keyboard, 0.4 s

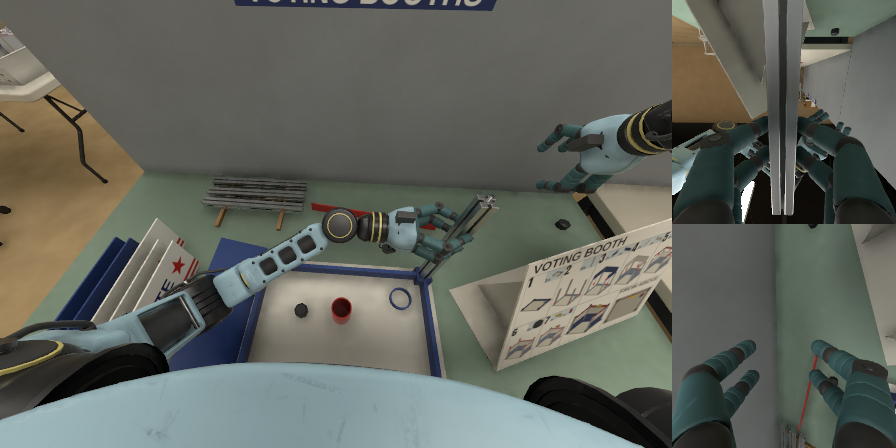R 424 299 336, 11 85 52, -6 52 -85, 56, tips 19 -37 131, 19 36 131, -19 36 131, -19 -36 131. L 227 360 218, 100 1 -9, 9 -1 100, 19, tips 19 17 130, 19 -19 130, -19 -19 131, -19 17 130. Base. Camera 610, 0 83 56, 100 0 0

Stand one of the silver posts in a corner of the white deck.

L> a1 f1 x8 thumb 0 26 12 index 0 -41 25 middle 0 -41 26 ring 0 39 26
